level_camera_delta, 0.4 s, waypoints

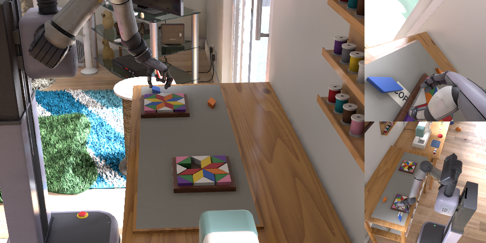R -92 776 1888, -3 100 -1, 100 3 0, 42, tips 13 12 105, 20 67 105, 5 67 105, -8 34 55. Base. Camera 839, 0 44 90, 100 1 0

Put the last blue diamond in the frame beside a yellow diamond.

R488509560500490497501t500500500i500500500m500500500r500500500 B500500500
